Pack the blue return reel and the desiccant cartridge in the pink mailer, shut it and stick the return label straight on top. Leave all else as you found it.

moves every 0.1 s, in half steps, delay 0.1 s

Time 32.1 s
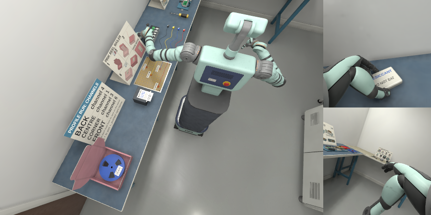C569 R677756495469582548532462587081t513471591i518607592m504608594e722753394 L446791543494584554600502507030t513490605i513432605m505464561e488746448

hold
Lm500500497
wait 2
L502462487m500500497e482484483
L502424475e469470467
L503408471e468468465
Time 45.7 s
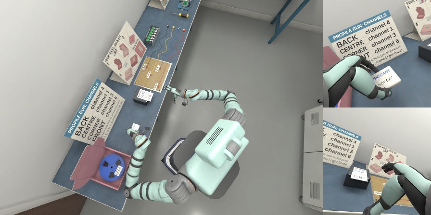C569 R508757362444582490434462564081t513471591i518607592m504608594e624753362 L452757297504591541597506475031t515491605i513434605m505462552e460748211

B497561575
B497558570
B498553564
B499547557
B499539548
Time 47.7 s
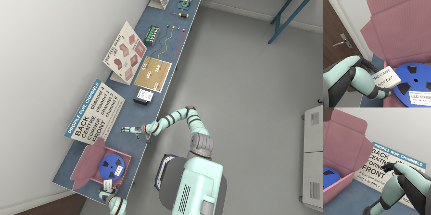C569 R449756292451582470415462535081t513471591i518607592m504608594e552753334 L420759218490591540599505513031t515491605i513434605m505462552e460749133

L487526597499502497500
L490532587502502497500
L492542574502502497500
L495550547
L498554521e506508509
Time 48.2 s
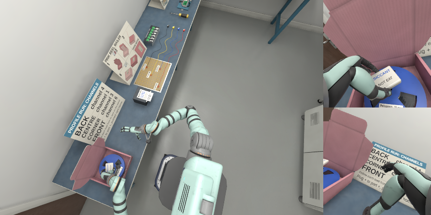C569 R449756293451582470415462535081t513471591i518607592m504608594e552753333 L416769241494592540599502511031t515491605i513434605m505462552e456753155

L501556503
L501554498
L502540497
L501522498
L501510498
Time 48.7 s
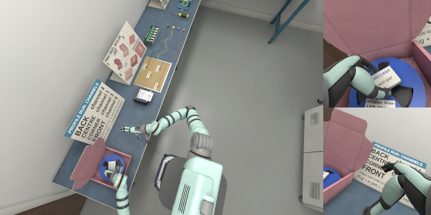C569 R449756293451582470414462535081t513471591i518607592m504608594e552753333 L416783242494591540599502511031t515491605i513434605m505462552e458756155

hold
hold
Lt500488499i500511499
L501494498t500496500i500504500
Lt500501500i500499500
L503488499t500502500i501499500
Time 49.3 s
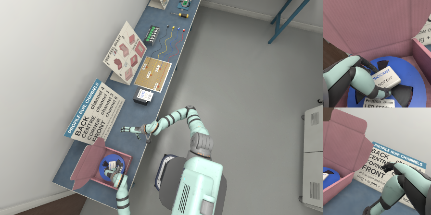C569 R449756293451582470414462535081t513471591i518607592m504608594e552753333 L415784242494591540599502511031t515491605i512433605m505462552e459757155

L503462499t500502500i501499500
L502436497t500502500i500498500e482482505
L500428493t500505500i500493500m500500502e480476501
L494428487503504499500t499510500i500488500m500501505
L483432465511512502500t499514499i500486500
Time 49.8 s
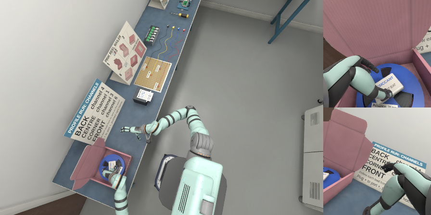C569 R449756293451582470414462535081t513471591i518607592m504608594e552753334 L416773242494591540599502511036t515495605i513430606m505462553e456753156

L471442438514518504500t499513498i500485498m500500505
L464452421518522505500m500500505
L460460416520524506500t499504499
L458462415520524506500m500501503
L458462415520524506500
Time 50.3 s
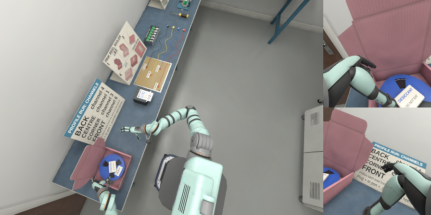C569 R449756293451582470414462535081t513471591i518607592m504608594e552753333 L407758226499585553600505495061t514510603i513411604m505463560e456746135

L458462415522526507500m500500501
L458462415522526507500
L458462415522524507500
L461464421520522506500
L476476453512514503500
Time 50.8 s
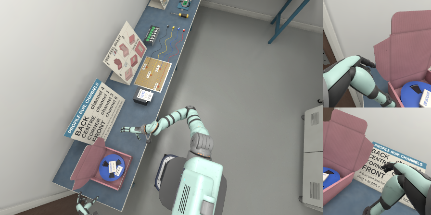C569 R449756292451582470414462535081t513471591i518607592m504608594e552753333 L396748203508573568595514473061t513511603i513411604m505463562e464735114

L493490486
hold
L505498503
hold
hold
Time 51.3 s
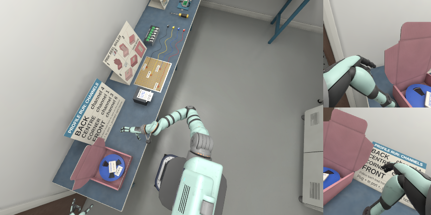C569 R449756293451582470414462535081t513471591i518607592m504608594e552753333 L393745197512570571593517468061t513511603i513411604m505463562e465734112

L504498501
hold
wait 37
Rt500501501i499499501m500499501
Rt500505505i498494505m499484504
Rt501510508i496488509m500449497
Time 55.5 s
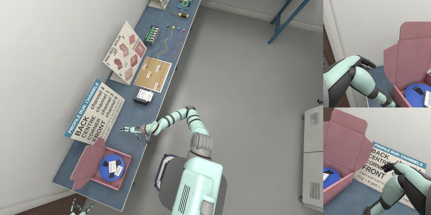C569 R449756292451582470414462535081t513471592i517607593m504607594e552753333 L393745197512570571593517468061t513511603i513411604m505463562e465734112

Rt500515510i496484510m501437480
Rt500514508i497486507m502448468
Rt500510505
Rt500505502
Rm500498494
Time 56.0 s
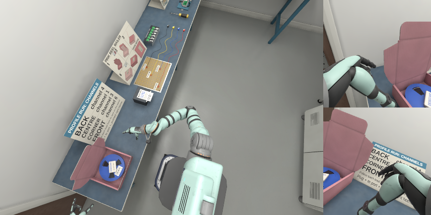C569 R449756292451582470414462535063t513488603i513589603m505538568e552753333 L393745197512570571593517468061t513511603i513411604m505463562e465734112

Rm500499496
hold
hold
hold
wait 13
R479488503488498499500t500502501i500495502 L509466530489500502500t500494502i500506502
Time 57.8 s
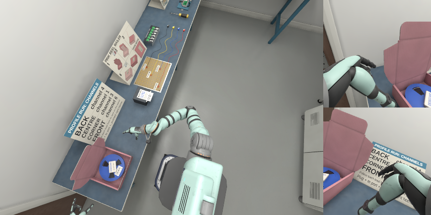C569 R449756292451582470414462535061t513489603i513589603m505537563e552753333 L393745197512570571593517468061t513511603i513411604m505463562e465734112

R453478505476494496500t500507501i500486502 L512434561478498505500t500488502i500512502
R445474511472492496500t500512501i500483501 L512424573473498504500t500484501i500516501e441442542
R445474511472494496500t500512501i500487500 L514426574473498504500i500512500e440444554
R446474510472494496500i500490500 L515424572473498504500t500491499i500510499e443444565
R448474506473494497500t500507499i500488500 L515424568473498504500t500491500i500511500
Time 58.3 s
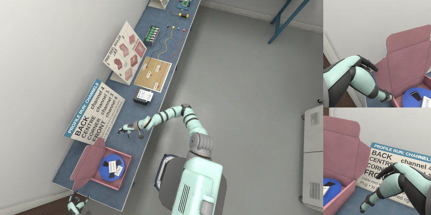C569 R438752293456576453412472537044t513498605i513573605m505537563e542749336 L395732211509582557593513466039t513496605i513427605m505463562e453722120

R448474506473494497500t500504498i500488500 L517424569473498504500t500493500i500505500
R448474506473494497500t500507499i500495500 L516426570473498504500i500505500
R445476507472494496500t500510500i500496500 L513426571472498503500t500497500i500503500
R445476507472494496500t500511500 L508430572471498505500t500497500
R447474508473494497500t500501500i500499500 L493448572470498506500t500496500
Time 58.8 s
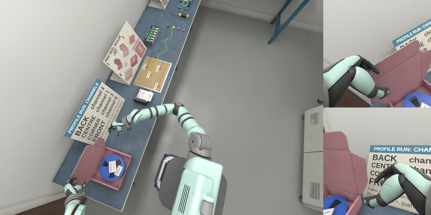C569 R422745295463562431408486537027t513510604i513561605m505537563e529743335 L398713230505594534594507466026t513488605i513436605m505463562e441703143

R446476505473494497500t500504500i500493499m500500499 L476470568468496505500t500496499i500505499
R447476504473494497500t500501500i500499500 L462492561468496505500t500499500i499500500
R450476503475494498500t500505500 L457510551470498506500t500495499i500505499
R471484500485496497500t500505500 L473530530480500506500t500500501i500498500
R492492497496500499500t500507499i500494499 L489544509
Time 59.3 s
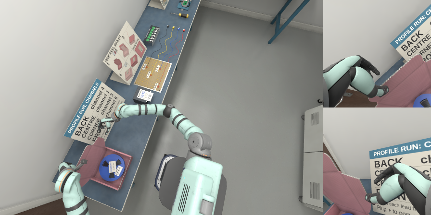C569 R407739296470544415406499533019t513516605i513558605m505537562e514739329 L390707247501600504594500467020t513484604i513439605m505463562e440690173

Rt500502500i499500500 L499546497499500502500i500497501
L503544495t500501500
Rm500500501 L502540497
Ri500502500 L498534499
L498532499
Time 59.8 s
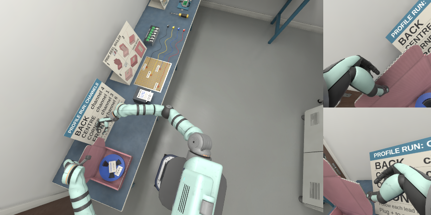C569 R406738296470542414405500533015t513520604i513558605m505537562e513739328 L389719248500600500594500467021t513484605i513437606m505463562e439696174

L501530498
L502516497
hold
L504498498
hold
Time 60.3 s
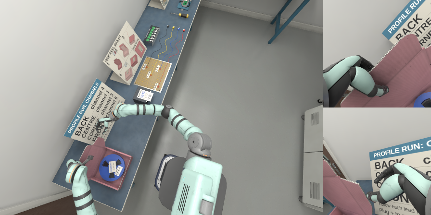C569 R406738296470542414406500533015t513520605i513559605m505537563e513739329 L388726249500600500594500467021t513484605i513437606m505463562e439700174

L502498497501500503500t500496500i500504500
L505494496505500515500t500494500i500506500
L511492495510500528500i500506500
L514494493513500535500t500495500i500506500
L515496491515500536500t500500499i500506500
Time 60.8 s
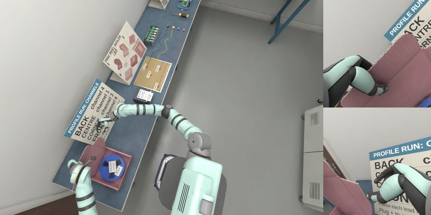C569 R406738296470542414405500533015t513520605i513559605m505537563e513739328 L389725249489599503594512467016t513481605i513442606m505463562e438701169

L514498493513500535500i500506500
L514502493513500535500i500506500
L513506494512500537500
L512508496512498537500t501491499i501505498
L511508495515498536500t501484497i502510495m500501498
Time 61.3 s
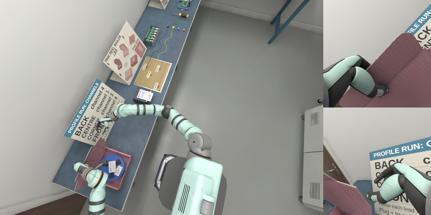C569 R406738296470542414406500533015t513520605i513559605m505537563e513739328 L391725248456589515584546470016t512485604i513450606m505462562e438708160

L509512494513500538500t502478495i503515493m500500497
L508514496513500538500t502486497i501506497
L507510497513500538500t501496500i499496502e506534492
L507508497513500538500t501500501e506530494
L505508496513500538500m500502499e507534497
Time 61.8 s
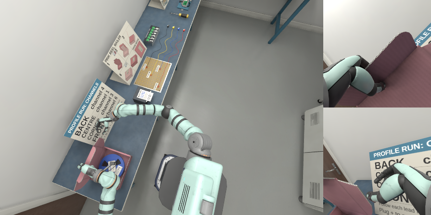C569 R406738296470542414406500533015t513520605i513559605m505537563e513739328 L393726247430567524563574478002t512474603i515460601m505460560e440718156

L505508496513500538500t501500500e507534500
L502510497513498538500m500502500e508534506
L499510497513498538500e509532508
L499512497513500538500t501497500i500503500e509532511
L501512498513500538500t501496500i500504499e510532514
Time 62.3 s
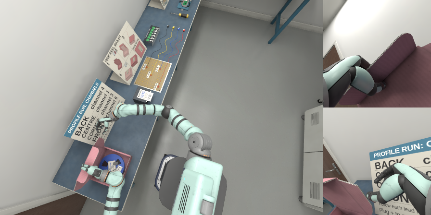C569 R406738296470542414406500533015t513520605i513559605m505537563e513739328 L394726247412537531535593488004t512474603i514455603m505460560e441726155

L502510497513498538500t501496500i501505499e510530518
L502510497513498538500t501494499i501506498m500501498
L499510497512498539500t501493498i501508497
L499512497513498538500t501492498i501510497
L499512497513500538500t501492498i502510496m500501498
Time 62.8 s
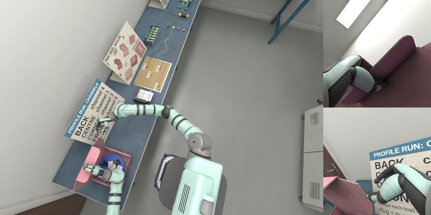C569 R406738296470542414406500533015t513520605i513559605m505537563e513739328 L395728246406501533501600500000t513470603i514456604m505460559e444734159

L499512497513500538500t501493498i502512495
L498514499511498534500t501491497i503514494
L498510499507498522500t501491497i503516493m501501498
Lt501490497i503518492
Lt502490497i504519491m500500498
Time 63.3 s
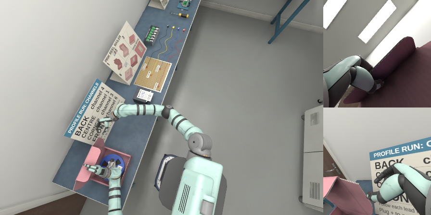C569 R406738296470542414406500533015t513520605i513559605m505537563e513739328 L396729246410470532471595510000t513467602i514456605m505460558e448741167

hold
L498500499499498497500t501493497i502513494e496494502
L498494499495498485500t500498499i501505498m500501500e491484489
L497486498490498472500t500501500i500499500
L497482498487500465500t500501500i499499500
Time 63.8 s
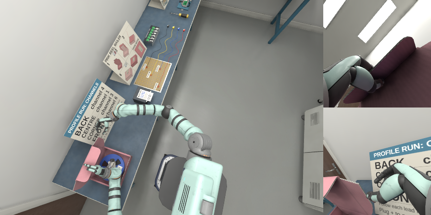C569 R406738296470542414406500533015t513520605i513559605m505537563e513739328 L395729246409474532476597509000t513467603i515456605m505460557e446739166

L498480499487500465500t500501500i500497500
L498480499489498466500t500501499i500497500
L498480499489500466500t500504500i499492500m500501501e488468482
L496480499489500466500t500510500i499488500m500502503e488464485
L494484501487500465500t500511500e491468489
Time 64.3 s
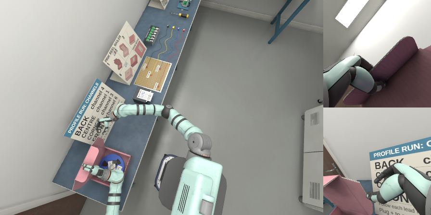C569 R406738296470542414405500533015t513520605i513559605m505537563e513739329 L394726247406509533509600497005t513474603i514452605m505460557e443732158

L494486501487500465500t500511500i499493500m500503505e491470492
L496490499487500465500t500504501m501502505e492472494
L494490501487500465500t500498501m500501503e492472497
L498490499488500468500t500495501m500501500e493474500
L523476491494500480500m500500499e496484495
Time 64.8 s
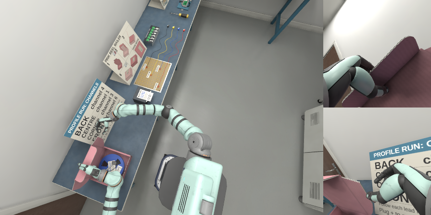C569 R406738296470542414406500533015t513520605i513559605m505537563e513739328 L393724247415543529541590485019t513484604i513442605m505463563e441723156

L551464481t500498500m500500499e500496486
L563458474e503500485
L558462471501500498500
L529476459506506487500
L498494448513510477500
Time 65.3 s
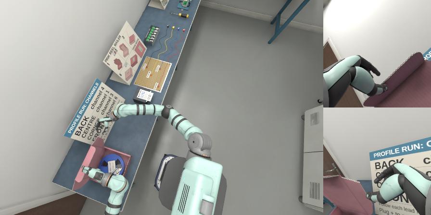C569 R406738296470542414405500533015t513520605i513559605m505537563e513739328 L404716243420552529550585483015t513480605i513442605m505463562e441722152

L483504443516512472500e513476422
L480506444516514472500e519468421
L479506445516514472500e525470423
L479504445516514472500e530470426
L480508444516514472500e534470431
